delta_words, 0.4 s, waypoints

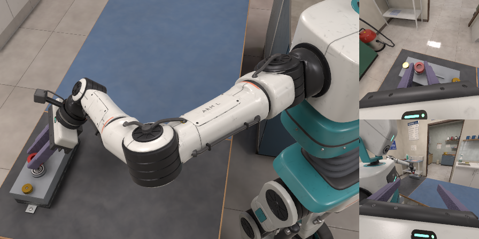R 482 455 915, -93 19 -31, -28 16 95, 128. L -377 767 506, -67 72 -18, -26 0 97, 34. Base. Camera 883, 0 77 64, 100 0 0

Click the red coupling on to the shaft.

R right 0 L left 2 down 1 near 6 ccw 1 close 10 B500500500
